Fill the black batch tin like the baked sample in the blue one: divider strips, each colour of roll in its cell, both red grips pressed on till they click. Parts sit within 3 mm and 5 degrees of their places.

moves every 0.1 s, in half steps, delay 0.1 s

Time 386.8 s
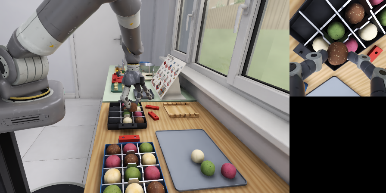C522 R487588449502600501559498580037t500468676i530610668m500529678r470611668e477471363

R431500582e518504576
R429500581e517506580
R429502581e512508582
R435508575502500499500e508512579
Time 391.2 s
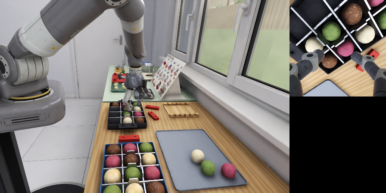C522 R494592447501600503555497584054t500461676i530623658m500538678r470622660e479474362

R579500421e483506449
R579500423498500499500e486508454
R579500423e486510461
R579502421e489510466
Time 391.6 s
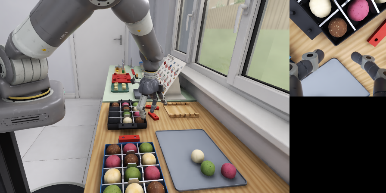C522 R511592430500600503554498584054t500461676i530623659m500538678r470621660e476476350

R577500420e490512468
R577500422r500503497e494514471
R579500423498500499500e498518477
R580500423e501518482
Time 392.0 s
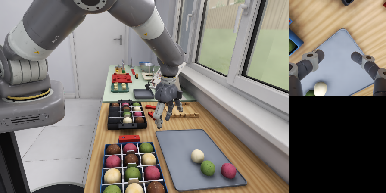C522 R528592412500600503554498584054t500461676i530623659m500538678r470621661e473479342

R579500423r500503497e503520484
R577500422e506522487
R577500420e509524490
R579500423496502499500r500503497e514526494
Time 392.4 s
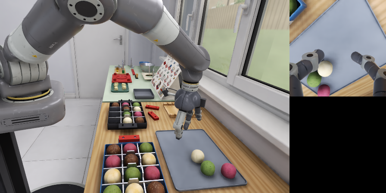C522 R546592395500600502554498584054t500461676i530623659m500538678r470619662e474484338

R579500423e519530499
R579500423r500503497
R579500423r500503497
R579500423r500503497
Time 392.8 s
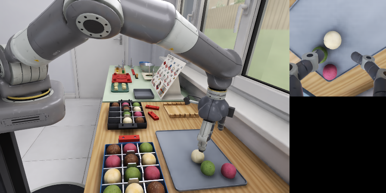C522 R563592378500600501555499583054t500461676i530623659m500538678r470617663e478490337

R576504426e530546513
R556514443r500505496
R536524462r500506495
R520516483
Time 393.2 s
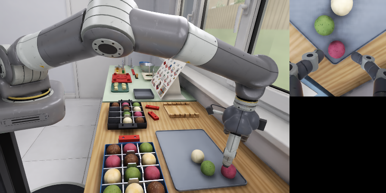C522 R577594363499600502555499583054t500461676i530623659m500538678r470617664e484500340

Rr500505496
R500500500r500505496
Rr500505496
R499504502r500503497
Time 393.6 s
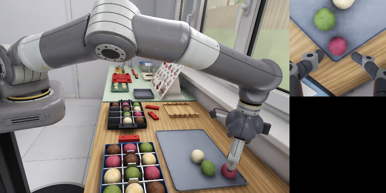C522 R579596362500600501555499583054t500461676i530623659m500538678r470622660e485502341

R499516502
R498532501
R497538503r500501499
R499534502498500499500
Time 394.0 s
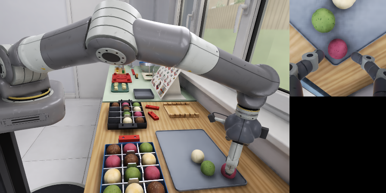C522 R579601362500600501555499583054t500461676i530623659m500538678r470624657e486504341

R499520502
hold
R500500500
Rt500504500i500502498m500496500
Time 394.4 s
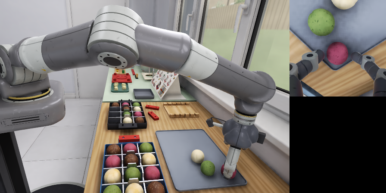C522 R579604362500600500555500583054t500461676i530623659m500538678r470624657e487506341

R500500500t500512500m500488500
Rt500512500m500488500
Rt500512500m500488500
Rt500500499i500502498m500498499r500499501
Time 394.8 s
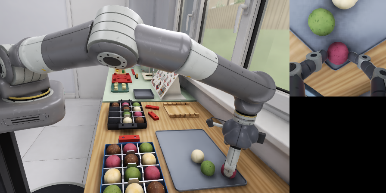C522 R579604362500600500555500583038t500468676i530622659m500530679r470624657e486506341

Rt500500499i500499500m500497498r500495505
Ri500498502r500493506
Rt500505499i500498502m500493499r500493506
Rt500506499i500499500
Ri500499500r500496503
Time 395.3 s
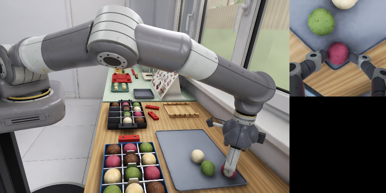C522 R579604362500600500555500583038t500468676i530618663m500529678r470618663e486506341

hold
R500496500i500494504m500493498
R500476500r500498501
R499452502e492480498
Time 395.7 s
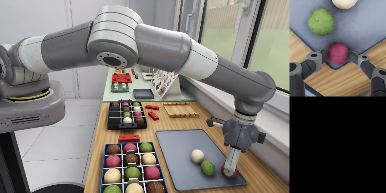C522 R579604362500600500555500583037t500469676i530616664m500530679r470614665e486506341

R494434505r500497502
R487432511
R461450533
R438476555
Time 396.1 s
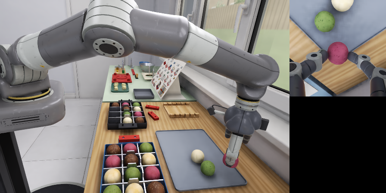C522 R577592364501600500555500583037t500469676i530611667m500529679r470612667e484498340

R425492566e466458480
R422496569502502501500
R422498569
R419500570
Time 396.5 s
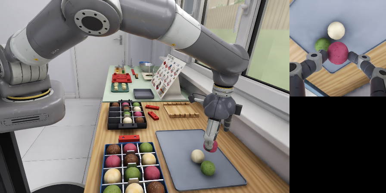C522 R562588377501600500556499583037t500469676i530611667m500529679r470611668e476488337

R421500573e478472498
R421500571502500501500e482476499
R422498569e484474504
R422498569e487476509
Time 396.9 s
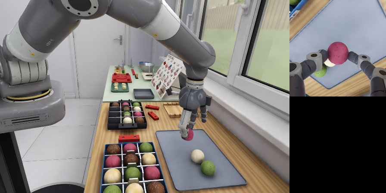C522 R545588393502600500556499583037t500469676i530611667m500529679r470611668e471481337

R422500569501502502500e490478512
R419500570e494480515
R421500571e497480518
R421500571502500501500e498482520
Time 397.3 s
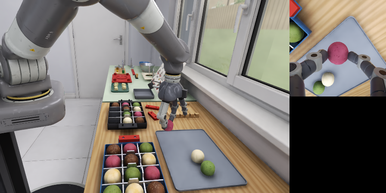C522 R527588408502600501557499582037t500469676i530611667m500529679r470611668e469475340

R422500569e500482523
R420498568e504486528
R421498571502502501500e508486531
R421500571e510488536
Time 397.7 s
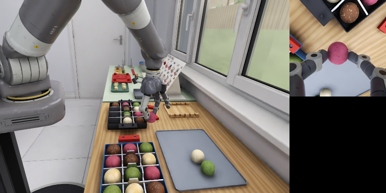C522 R510588423502600501557498582037t500469676i530611667m500529679r470611668e469471346

R422500569e513490541
R422500569e514492544
R422498569e515494548
R420498568e515496554
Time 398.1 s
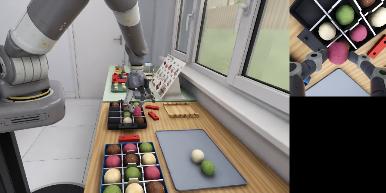C522 R492588439502600501558498581037t500469676i530611667m500529679r470611668e472468355

R422500569502502501500e516496559
R422502569e517498563
R422502569e515500569
R427508564e515504569
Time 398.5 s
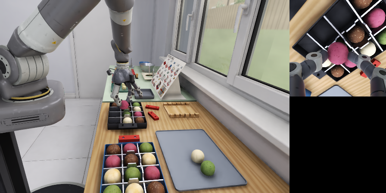C522 R475589454503600502559497581037t500469676i530611667m500529679r470611668e475467369

R450524544
R475536522
R492524506
hold
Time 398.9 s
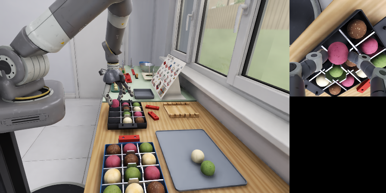C522 R463593464503600501559497581037t500469676i530611667m500529679r470611668e479469383

R501500498
hold
hold
hold
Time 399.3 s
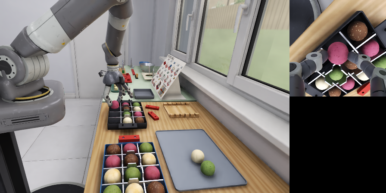C522 R463594464502600502559497581037t500469676i530611667m500529679r470611668e479470383

R501514498502502501500
R503528497
R502532499
R500526500
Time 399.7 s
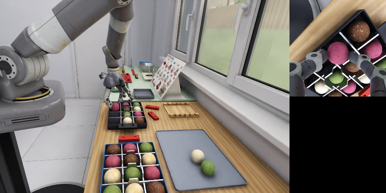C522 R464598464502600503560497580037t500469676i530611667m500529679r470611668e480471383

R498514499
hold
R500504500
Rt500503500m500495499
Rt500501500m500498500
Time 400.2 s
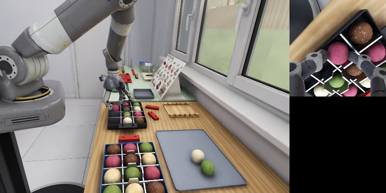C522 R463601464502600502559497580037t500469676i530611667m500530679r470611668e482473385

Rt500499500m500501500
Rt500498500m500502500
Rt500497500
hold
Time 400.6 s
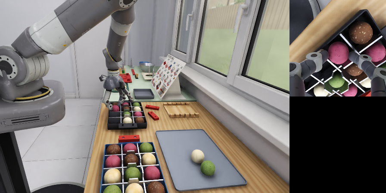C522 R464601464502600502559497580040t500469675i530611667m500532679r470611668e482473385

hold
R501496498t500497501
R501492498t500496501
R500492500t500498500i500504497r500504497
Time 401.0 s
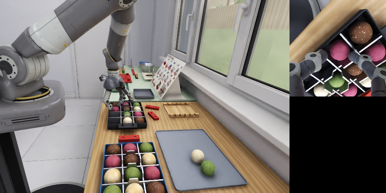C522 R464600464502600503559497580042t500467676i530611667m500532679r470611668e481472385

Ri500509494m500500499r500509494
Ri500511492r500510492
Rt500501500i500508493r500509493
Rt500504500i500506495m500497500r500507494
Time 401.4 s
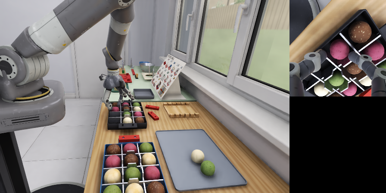C522 R464600464502600503559497580043t500466676i530620661m500532678r470619662e481472384

R503504505499500502500t500502500i500502498m500496499r500502498e510512503
R504510507497500503500t500503500i500502498m500497500r500501499e514518510
R503508505t500504500m500495500
R499502502t500504500
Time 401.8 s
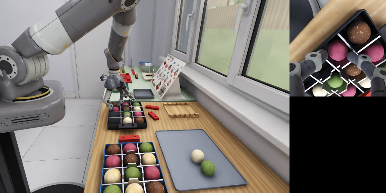C522 R464601465500600501560499580037t500468676i530621660m500529678r470621660e483474385

Rt500504500m500495500
Rt500504500m500495500
Rt500504500m500495500
Rt500504500m500495500
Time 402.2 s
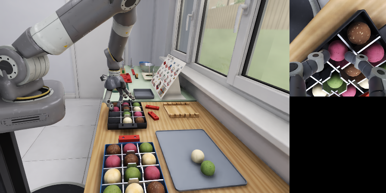C522 R464601465501600501560499580027t500473676i530620662m500523678r470622659e483474386

Rt500504500m500495500
Rt500504500m500495500
Rt500501500m500498499
Ri500503497m500497498r500500499
R499500498i500502498r500499501
R499500496t500502499i500501499m500496499r500499501
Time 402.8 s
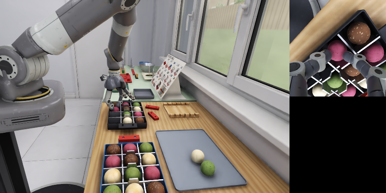C522 R464601465501600502559498580021t500476676i530619662m500520678r470622660e483474386

Rt500503499
Rt500502500i500502498m500498500r500499500
Rt500501500i500502499m500499500r500499501
Rt500498500i500502499m500501499
